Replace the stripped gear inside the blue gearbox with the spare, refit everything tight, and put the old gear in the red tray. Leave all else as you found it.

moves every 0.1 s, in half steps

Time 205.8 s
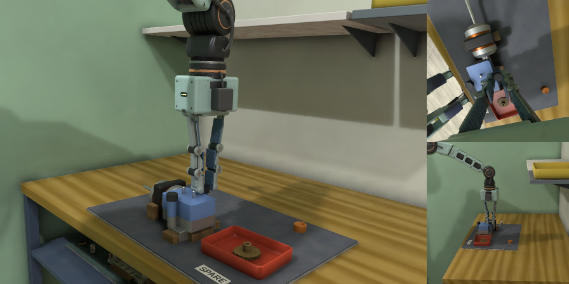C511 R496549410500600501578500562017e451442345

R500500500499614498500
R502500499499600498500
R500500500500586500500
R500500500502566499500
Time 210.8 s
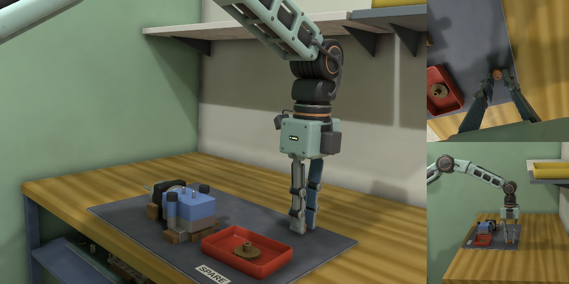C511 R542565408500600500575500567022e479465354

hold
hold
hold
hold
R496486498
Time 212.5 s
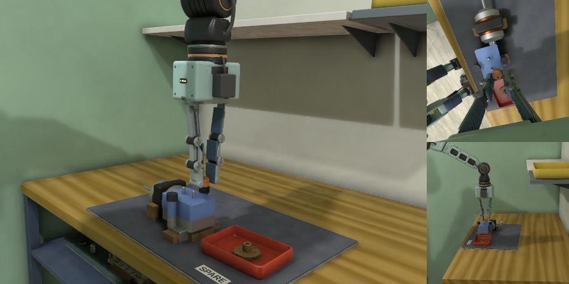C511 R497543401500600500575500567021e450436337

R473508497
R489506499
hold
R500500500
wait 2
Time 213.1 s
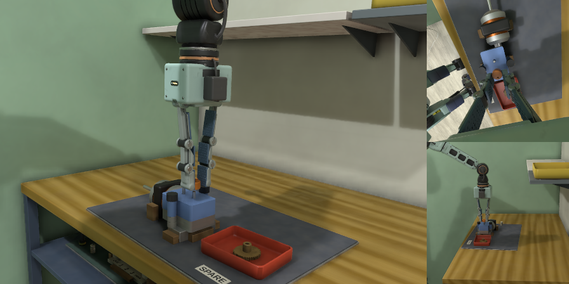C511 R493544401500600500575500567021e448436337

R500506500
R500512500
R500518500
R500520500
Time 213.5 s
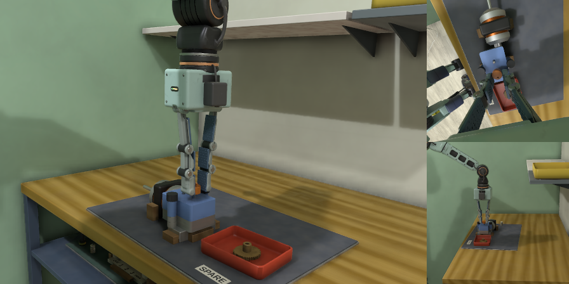C511 R493547401500600500575500566021e449436337

R500522500
R500520500
R498526501
R498530501
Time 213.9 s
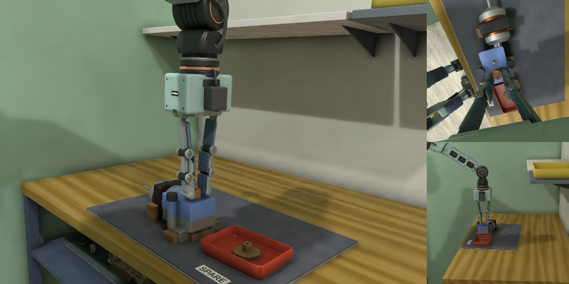C511 R493548401500600501575500566021e449437338

R498532501
hold
hold
hold
R498518501
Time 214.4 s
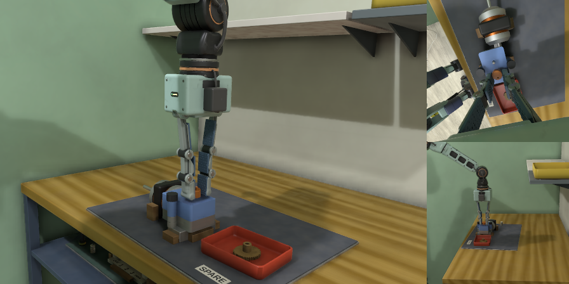C511 R493548401500600501575500566021e449437338

R498508501
R498504501
R498500501
R498498501500500500500
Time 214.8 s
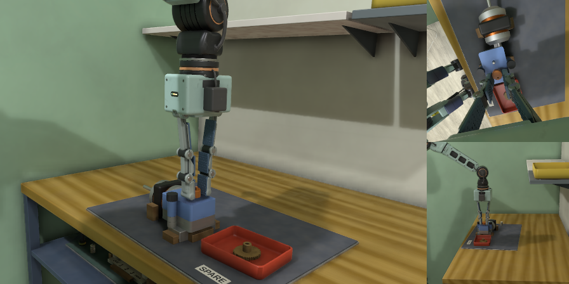C511 R493548401500600500575500566021e449437338

hold
hold
R498502501
R500504500500500500510
R498504501500500500508
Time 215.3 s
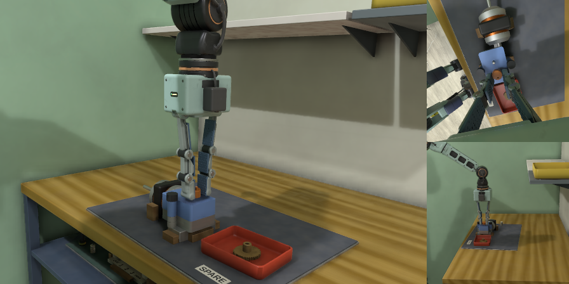C511 R493548401500600501575499566021e449436338

hold
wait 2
R502500499
hold
hold
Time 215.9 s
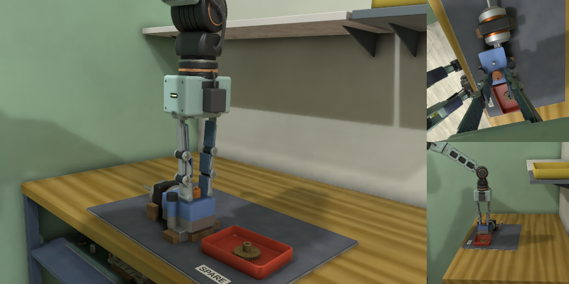C511 R493549401500600500575500567029e449437338

hold
R500486500
R500470500
R498450504
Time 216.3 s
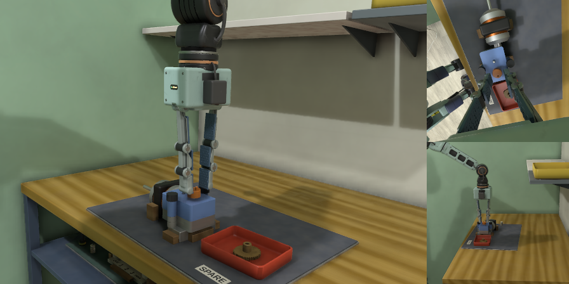C511 R493545401500600500575500566029e448436337

R496442511
R488448532
R478466551498500501497
R468486576
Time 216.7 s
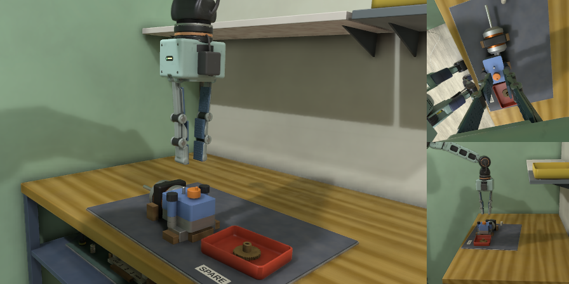C511 R490535409500600500575500566026e447436337

R464502593
R461516598
R461526598
R463536594502500499500
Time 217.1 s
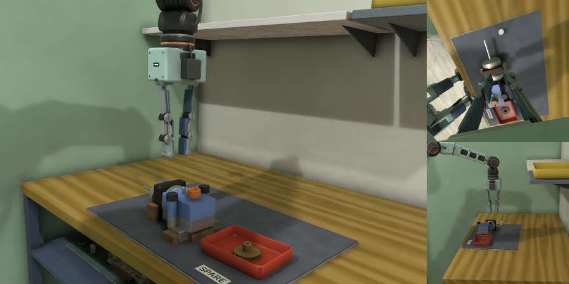C511 R482537428499600499575501566026e447445351

R464544590
R465552584
R470558577
R475562565
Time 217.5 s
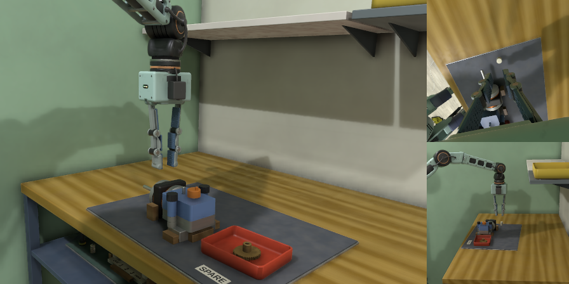C511 R475548446500600499575501566026e446461366

R481560546
R491546524
R498532510
R500514503
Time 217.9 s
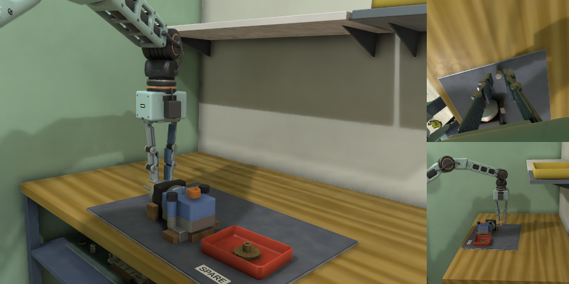C511 R472559453500600500575500566026e446469371

R500504500
hold
hold
R502510499
R500520500
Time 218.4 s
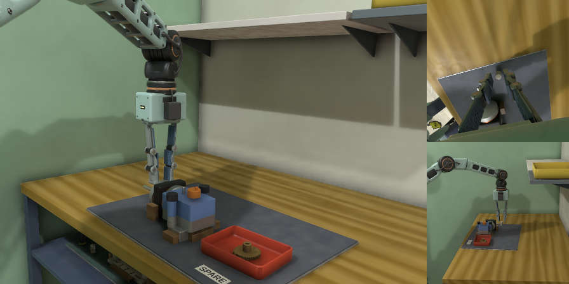C511 R472560452500600500575500566026e446469371

R500524500
R500520500
R500514500
R500508500
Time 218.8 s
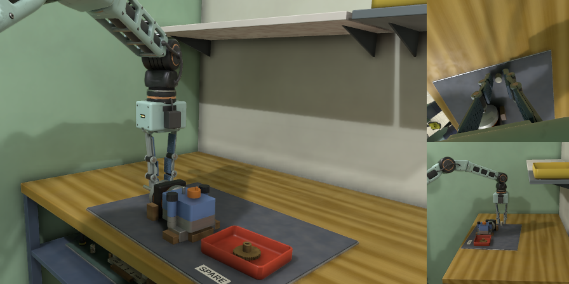C511 R472564452500600500575500566026e446471372

R500506500
hold
hold
R500500500500500500473
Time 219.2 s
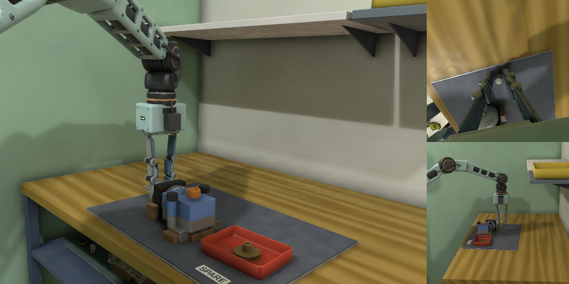C511 R472565453500600500575500566026e446471372

hold
hold
hold
hold
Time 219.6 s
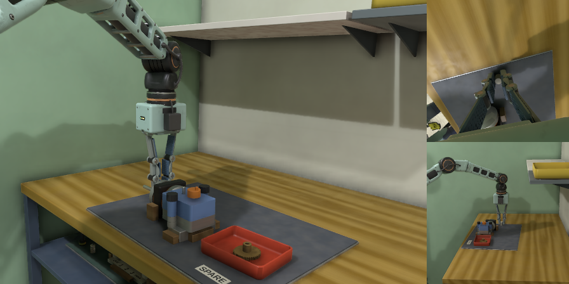C511 R472565453500600500575500566014e446471372

hold
hold
hold
R500486500
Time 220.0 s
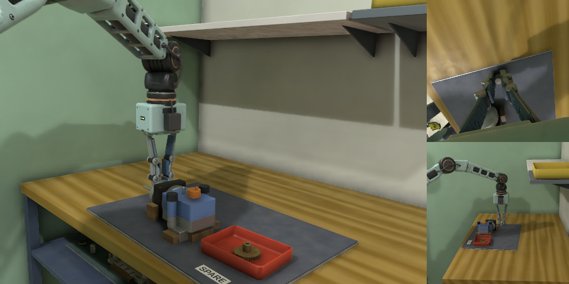C511 R472565453500600500575500566014e446471372

R500470500
R502448499
R502432493
R507426478
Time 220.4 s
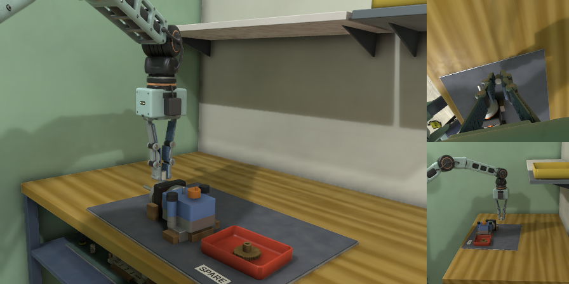C511 R472555452500600500575500566014e446467370

R514428458
R523444435
R527460418e507426435
R530476410
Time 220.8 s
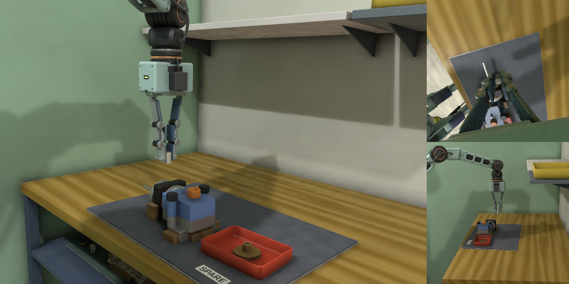C511 R476542439500600501575499566014e446452359

R532488406
R530500407
R530506407
R525510419
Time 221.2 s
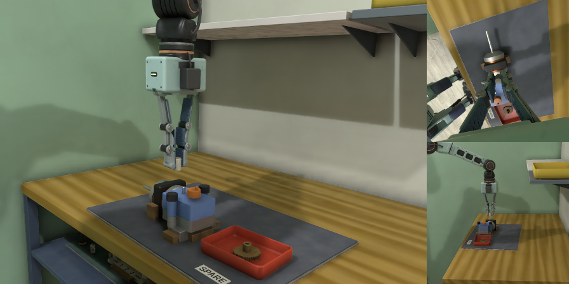C511 R483542419500600501575500566014e447441345

R521512433
R514510458
R507508475
R505506488
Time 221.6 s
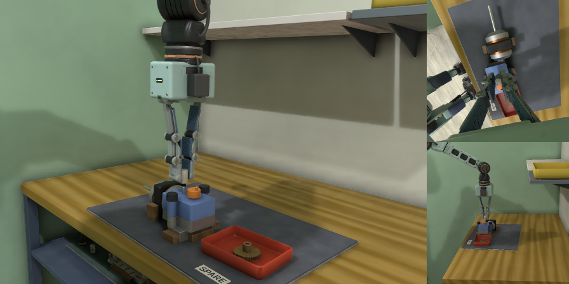C511 R486544408500600500575500566014e447437339

hold
hold
hold
R498504501
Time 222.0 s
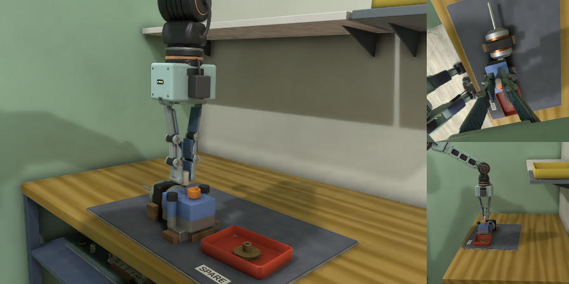C511 R487544408500600500575500566014e447437339

R498512501
R498518501
R500520500
R500520500
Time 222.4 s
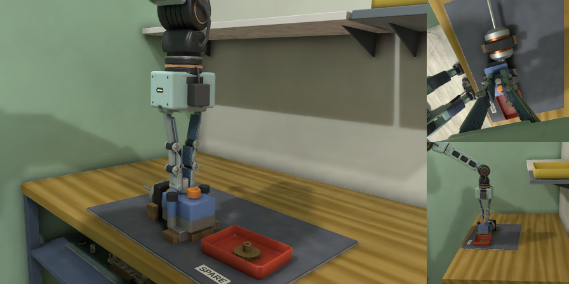C511 R487548408500600500575500566014e448438340

R500520500
R500526500
R500530500
R500532500
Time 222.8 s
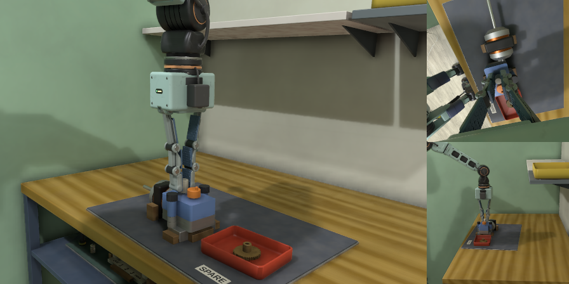C511 R487548408501600501575499566013e448438341

hold
hold
R500520500
R500508500
R500502500
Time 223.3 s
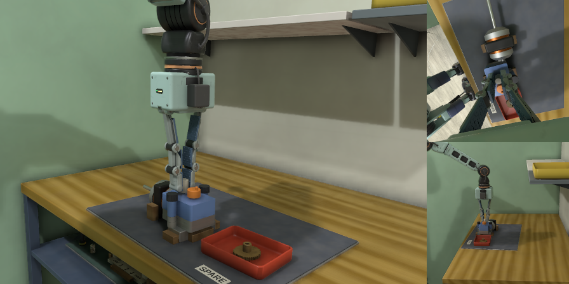C511 R487548408500600500575500566014e448438340

R500498500
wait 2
R500500500
R500502500500500500510
R500502500500500500509
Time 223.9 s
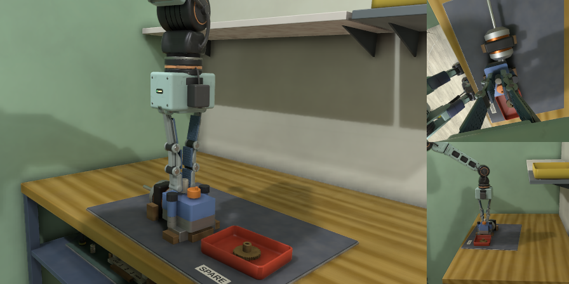C511 R487548408500600500575500566019e448438340

hold
hold
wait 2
R500484500
R500464500
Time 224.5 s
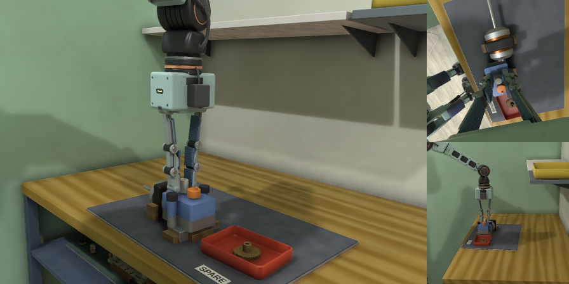C511 R487547408500600500575500566023e447437340

R500436500
R500420500
R500416500
R500428500
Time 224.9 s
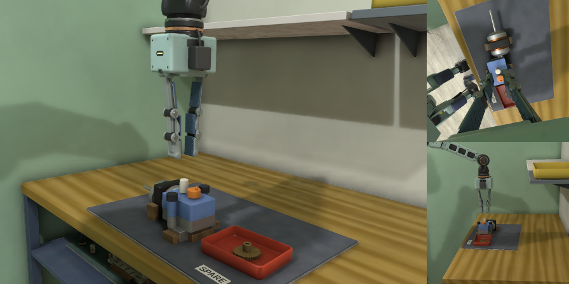C511 R487533408500600500575499566023e446434335

R498460501
R498486501
hold
R500502500
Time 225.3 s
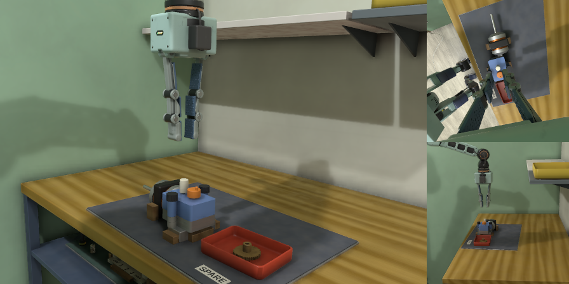C511 R487525408500600500575500567023e445434334

hold
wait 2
R500502500
hold
hold
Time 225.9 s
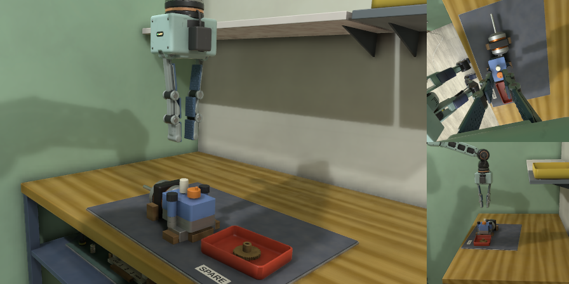C511 R487526408500600500575500567023e445434334

hold
hold
hold
hold
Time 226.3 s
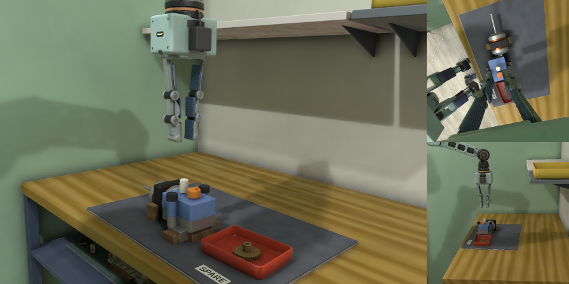C511 R487526408500600500575500567023e445434334

hold
hold
hold
hold
